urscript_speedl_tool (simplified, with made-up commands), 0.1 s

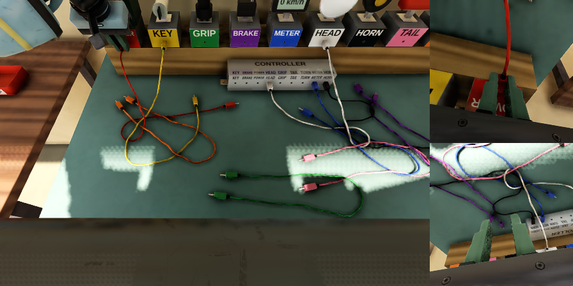R 411 258 243, 0 95 32, -100 0 0, 27. L -250 338 496, -1 93 36, -100 -1 -1, 11. Base. Head 0 60. Camera 460, 0 87 50, 100 0 0

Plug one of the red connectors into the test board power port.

right: speedl(in_tool([0.000, 0.000, 0.000, 0.00, 0.00, 0.00]), a=5)
right: rq_move(192)
left: speedl(in_tool([-0.032, -0.001, 0.015, 0.03, -0.09, 0.03]), a=5)
left: rq_move(255)
set_base([-0.005, 0.000, 0.01])
set_head([0.00, 0.00])
